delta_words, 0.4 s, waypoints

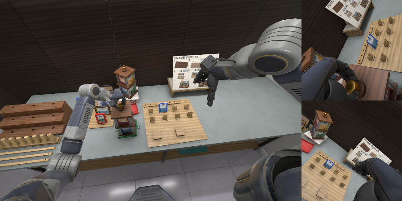R 193 301 313, 0 100 0, -12 0 99, 96, tips 15 -12 123, 21 106 124, 4 106 125, -13 107 122, -28 104 102. L -191 569 455, -1 100 0, -58 -1 -81, 20, tips 16 -32 123, 24 -67 125, 6 -69 125, -10 -40 59, -21 -39 53. Base. Head -7 48. Camera 869, 0 75 66, 100 0 0

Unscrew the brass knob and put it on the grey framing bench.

R right 0 L up 1 away 2 tipaway 1 ccw 51 close 15t502472488i498515495m499518492r500499498l500499498 B500500500
